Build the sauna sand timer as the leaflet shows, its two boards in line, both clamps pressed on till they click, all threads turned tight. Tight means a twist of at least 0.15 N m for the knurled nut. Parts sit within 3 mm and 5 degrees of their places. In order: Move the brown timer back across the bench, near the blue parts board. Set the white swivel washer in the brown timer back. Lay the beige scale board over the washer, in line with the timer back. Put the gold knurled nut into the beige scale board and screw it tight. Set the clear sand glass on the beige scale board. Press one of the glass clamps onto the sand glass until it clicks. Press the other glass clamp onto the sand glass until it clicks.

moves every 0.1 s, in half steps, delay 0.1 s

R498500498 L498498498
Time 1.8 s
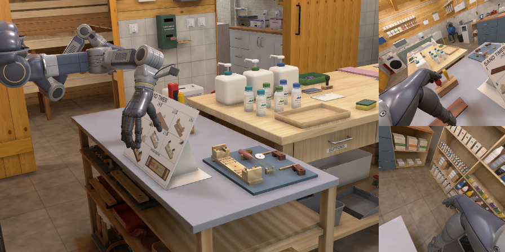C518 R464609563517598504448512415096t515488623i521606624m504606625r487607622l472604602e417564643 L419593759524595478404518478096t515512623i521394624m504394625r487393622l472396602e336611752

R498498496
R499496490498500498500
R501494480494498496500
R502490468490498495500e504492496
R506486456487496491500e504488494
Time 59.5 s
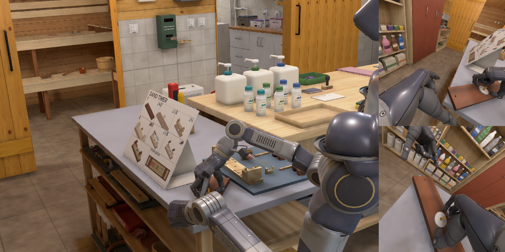C518 R507672587498600500407498464029t516516607i517577608m506544568r490541559l478540554e598645570 L493663542524564573595500468072t515512623i515394624m506457574r490460566l479461560e546660435

Rm500499504r500500504l500500502
Rm500500502r500500502
Rr500500502
R500494500l500500502
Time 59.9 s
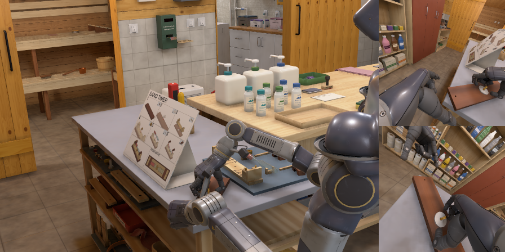C518 R507672587498600500407498464031t516515607i516579608m506543574r491540565l478540557e598645570 L493663542524564573595500468072t515512623i515394624m506457574r490460566l479461560e546660435

R502480500l501499502
R504462502l501499502
R513444521500498500500
R526434545
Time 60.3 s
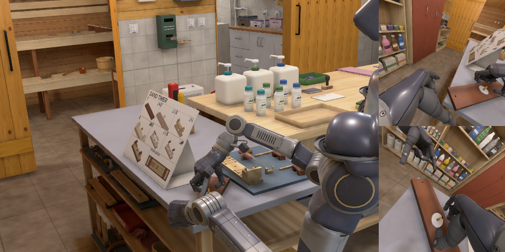C518 R508666588498600500407498463031t516515607i516579608m506544574r491540566l479539559e598643571 L493663542524564573595500468072t515512623i515394624m506457574r490460566l479461560e546660435

R538440566502496500500
R544452580
R549464587500498498500
R551474591502496498500
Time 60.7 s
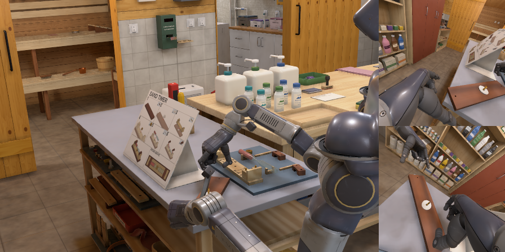C518 R516654604498600501408498461031t516515607i516579608m506544574r491540566l479539559e598636578 L493663542524564573595500468072t515512623i515394624m506457574r490460566l479461560e546660435

R551482591502496500500
R553490589502496500500
R551500585
R544510580502498500500
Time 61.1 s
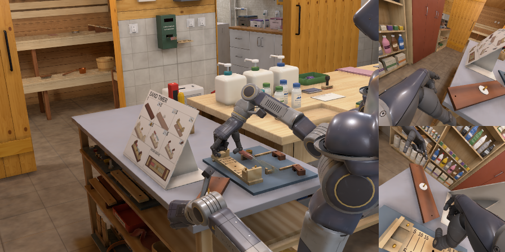C518 R528651624498600502409499459031t516515607i516579608m506544574r491540566l479539559e600628586 L493663542524564573595500468072t515512623i515394624m506457574r490460566l479461560e546660435

R533520560502498500500
R524526541
R515530523502498498500
R509528510
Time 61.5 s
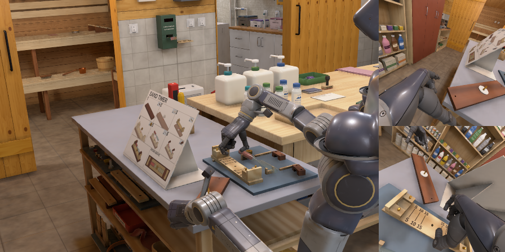C518 R534657637498600502410499457031t516515607i516579608m506544574r491540566l479539559e601620590 L493663542524564573595500468072t515512623i515394624m506457574r490460566l479461560e546660435

R502522500
R500516498
R500508496
hold
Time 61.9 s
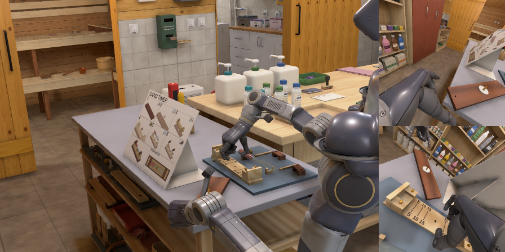C518 R535662638499600502410500457031t516515607i516579608m506544574r491540566l479539559e600620590 L493663542524564573595500468072t515512623i515394624m506457574r490460566l479461560e546660435

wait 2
Rt500500501i499501501m500500501
Rt501496508i500506510m499501512
Rt503487515i502517516m498512533
Rt498478515i506523514m499541547
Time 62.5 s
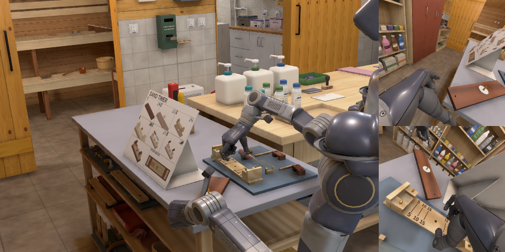C518 R535662638499600502410500457032t516514609i516581611m506543577r491540566l479539559e600620590 L493663542524564573595500468072t515512623i515394624m506457574r490460566l479461560e546660435

Rt499478508i505516506m501554538
Ri506506501m502545517
Rt500494498i503502499m502527502
Rm500513499
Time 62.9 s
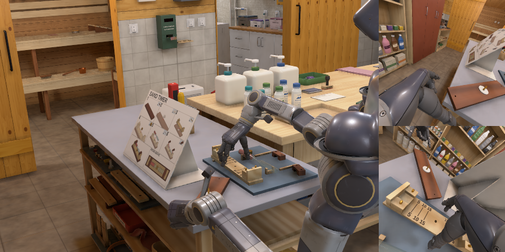C518 R535662638499600502410500457092t516490624i521601626m506593626r491540566l479539559e600621590 L493663542524564573595500468072t515512623i515394624m506457574r490460566l479461560e546660435

Rm500507500
Rt499499500
hold
hold
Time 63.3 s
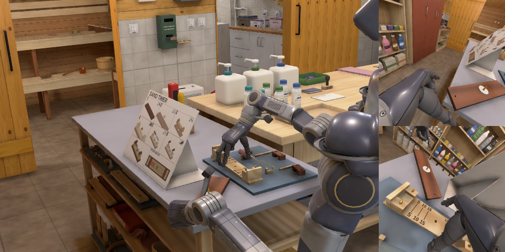C518 R535662638499600502410500457096t515488623i523602626m506606625r491540566l479539559e600620590 L493663542524564573595500468072t515512623i515394624m506457574r490460566l479461560e546660435

hold
R502504498t500506502i501497500m500494500
R502508498t500512501i501491500m500488500
R502510496m500488500
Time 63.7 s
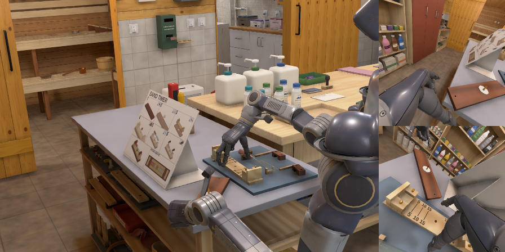C518 R535662638499600502410500457096t515489623i523600626m506605625r491540566l479539559e600621590 L493663542524564573595500468072t515512623i515394624m506457574r490460566l479461560e546660435

R502512496t500511500m500488500
R502512496t500510500i500494499m500490500
R500510498t500504501i500501500m500498500
R500510498t500508500i500497500m500497500r499500497l500500498
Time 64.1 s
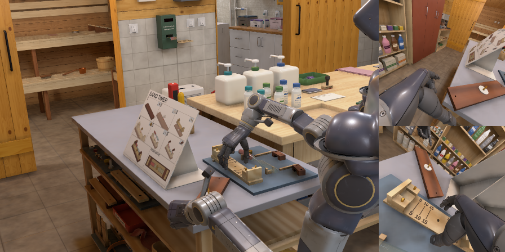C518 R535665638499600502410500457072t515503624i524591626m506590625r491540566l479539559e600622589 L493663542524564573595500468072t515512623i515394624m506457574r490460566l479461560e546660435

R502508496t500502500i500497500m500498500r499500500l500500501
R502504496i500497499r500500501l500500501
Ri500497500m500498500
Rt500503500i499500500m500498500l500500499
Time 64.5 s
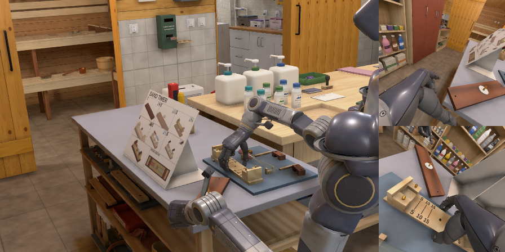C518 R535667638499600502410500457063t515508625i524587626m506587625r490540565l479539560e600622589 L493663542524564573595500468072t515512623i515394624m506457574r490460566l479461560e546660435

Rt500500499i500498500m500499500l501500500
Rt500503500i500498500m500498500r500500499l500500499
R500500496t500504500i500496500m500495500r499500500l500500501
Rt500505500i500495500
Rt500499500i500495500m500495500
R502498498i500495500m501500500
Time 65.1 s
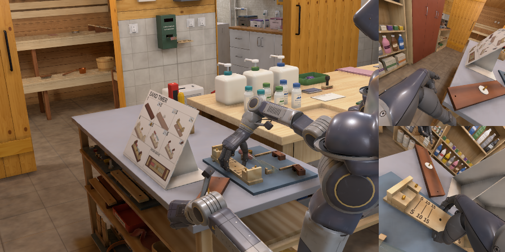C518 R535668638499600502410500457055t515512625i524582625m506582625r490540566l478539560e600622589 L493663542524564573595500468072t515512623i515394624m506457574r490460566l479461560e546660435

Rt500506500i500498500m500498500l501500499
Rt501516499i500496500m500495499r501500497l501500497
Rt501523497i499493499m499490498
Ri499492499r500500497l501500497
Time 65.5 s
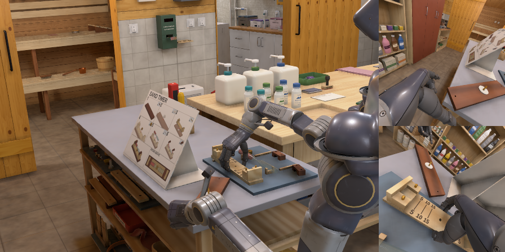C518 R535668638499600502410500457053t515512625i524581626m506581625r490540565l479539558e600622589 L493663542524564573595500468072t515512623i515394624m506457574r490460566l479461560e546660435

Rt501521497i499489499m500488498r500500497l501500497
R500498496r500500497
Rr500500497l500500498
Rr500500497l500500498
hold
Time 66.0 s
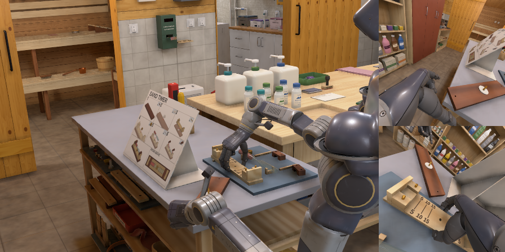C518 R535668638499600502410500457052t515513625i524581626m507581626r490540561l479539555e600622589 L493663542524564573595500468072t515512623i515394624m506457574r490460566l479461560e546660435

Ri499490499r500501497l500501498
hold
hold
R502486496e506496504
R500472494500504500500r499501499l500501499e510496505
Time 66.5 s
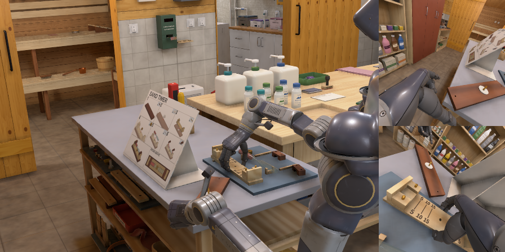C518 R535668638499600502410500457052t515513625i524581626m507581626r490541557l479540552e600622589 L493663542524564573595500468072t515512623i515394624m506457574r490460566l479461560e546660435

R493452484500512500500
R486440467500520500500
R473442443500526500500r500502499l500501499
R462450426498532500500
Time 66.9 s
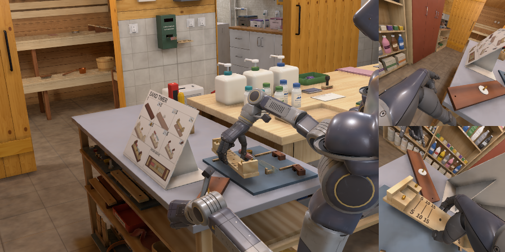C518 R532657633500600503406500467052t515513625i524581626m507581626r490541556l478541551e604625588 L493663542524564573595500468072t515512623i515394624m506457574r490460566l479461560e546661435

R457460414498532500500
R453468410498532500500
R453476408498534500500
R453484408498534500500
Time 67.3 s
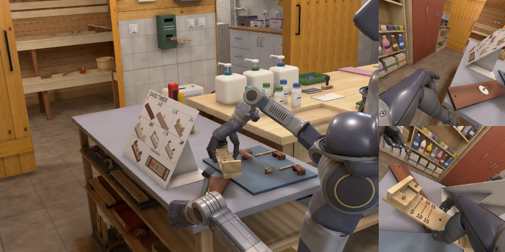C518 R523650615500600501400500491052t515513625i524581626m507581626r490543556l478542551e604635582 L493663542524564573595500468072t515512623i515394624m506457574r490460566l479461560e546660435

R453492408498532502500
R453498412498532500500
R460508422498528500500
R468518436500524500500e487516477
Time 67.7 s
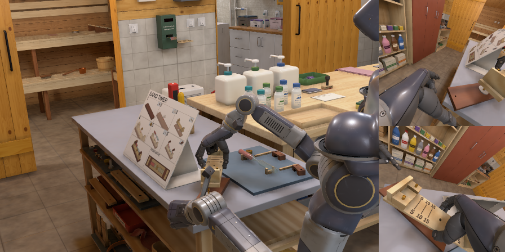C518 R512649595500600500401500516052t515513625i524581626m507581626r490543556l478542551e599641574 L493663542524564573595500468072t515512623i515394624m506457574r490460566l479461560e546660435

R480524455500518500500
R486526471498514500500
R493526484498510500500
R500522494500508500500
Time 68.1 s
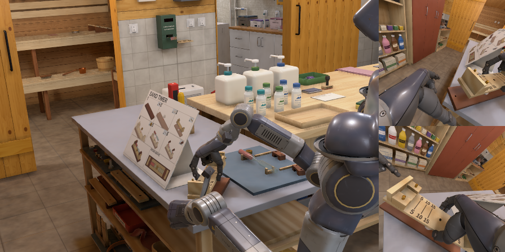C518 R508655586500600499404500529052t515513625i524581626m507581626r490543556l478542551e597644569 L493663542524564573595500468072t515512623i515394624m506457574r490460566l479461560e546661435

R502518498
R502512498
R502506498
hold
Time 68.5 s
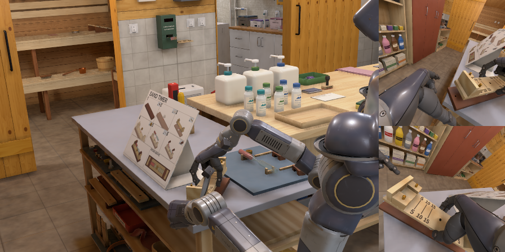C518 R508659586500600500405501532052t515513625i524581626m507581626r490543556l478542551e598647567 L493663542524564573595500468072t515512623i515394624m506457574r490460566l479461560e546661435

hold
hold
hold
hold
hold
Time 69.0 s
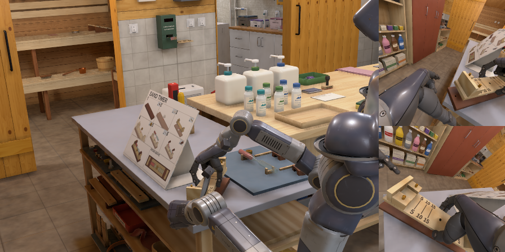C518 R508659586500600500405501531052t515513625i524581626m507581626r490543556l478542551e598647567 L493663542524564573595500468072t515512623i515394624m506457574r490460566l479461560e546661435

R502498502
hold
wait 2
R502498498
R502502498
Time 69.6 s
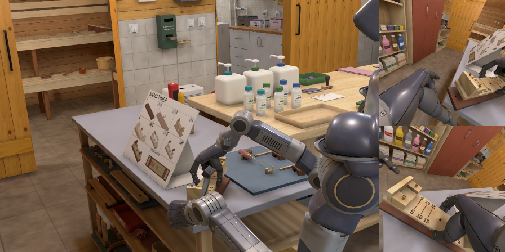C518 R508659587500600500405501531052t515513625i524581626m507581626r490543556l478542551e598647567 L493663542524564573595500468072t515512623i515394624m506457574r490460566l479461560e546661435

R502508498
R502510498
R502514498
R502518498
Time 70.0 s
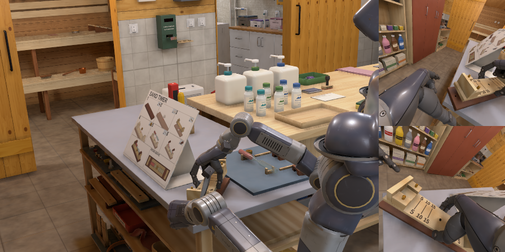C518 R508662587500600500405500531052t515513625i524581626m507581626r490543556l478542551e599647566 L493663542524564573595500468072t515512623i515394624m506457574r490460566l479461560e546661435

R502520498
R502518498502500502500
R502510498
R502504498
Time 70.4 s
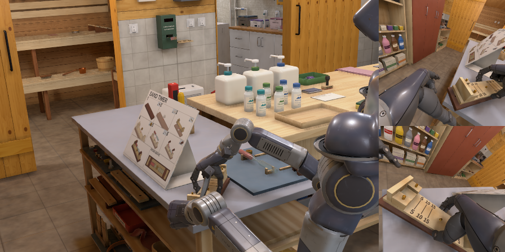C518 R508666586500600500405500532052t515513625i524581626m507581626r490543556l478542551e601649565 L493663542524564573595500468072t515512623i515394624m506457574r490460566l479461560e546661435

hold
hold
hold
Rt501511499i500495500m500494499 L509504522t500490501i500505501
Rt499500500i500499500m500499500 L517510545
